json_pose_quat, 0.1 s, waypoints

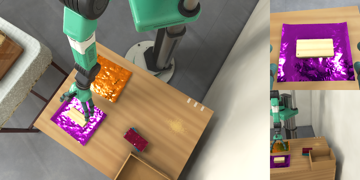R 495 415 134, 47 40 -79, 65 -76 0, 126, tips 19 -74 147, 18 74 146, -18 74 146, -18 -74 146. Camera 254 585 1022, -4 -21 -98, -98 22 -1
{"arm": {"position": [0.495, 0.415, 0.134], "rotation": [0.113, -0.886, -0.331, -0.306], "gripper": 0.126, "thumb": [0.019, -0.074, 0.147], "index": [0.018, 0.074, 0.146], "middle": [-0.018, 0.074, 0.146], "ring": [-0.018, -0.074, 0.146]}}

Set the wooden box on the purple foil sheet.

{"arm": {"position": [0.493, 0.415, 0.140], "rotation": [0.113, -0.886, -0.331, -0.305], "thumb": [0.019, -0.073, 0.147], "index": [0.018, 0.074, 0.147], "ring": [-0.018, -0.075, 0.147]}}
